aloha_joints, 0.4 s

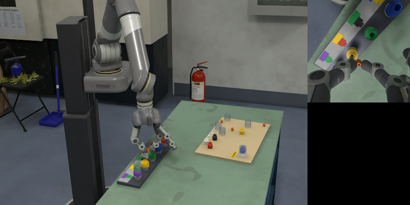R joints 57 35 -3 113 -4 38 -98, 314 -431 932, 2 1 -100, 92 40 3, 6, tips 0 -16 175, 30 94 177, 0 14 178, -30 100 175. Torso joints 836. Base. Camera 561 -1900 1718, -14 92 -37, 99 13 -3
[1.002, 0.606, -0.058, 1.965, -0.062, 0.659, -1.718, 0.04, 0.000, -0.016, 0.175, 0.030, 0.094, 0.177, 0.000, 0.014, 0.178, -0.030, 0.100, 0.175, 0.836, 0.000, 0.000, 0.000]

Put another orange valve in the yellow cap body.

[1.030, 0.624, -0.063, 1.953, -0.059, 0.651, -1.747, 0.00, 0.000, -0.007, 0.172, 0.030, 0.095, 0.177, 0.000, 0.000, 0.172, -0.030, 0.100, 0.175, 0.837, 0.000, 0.000, 0.000]
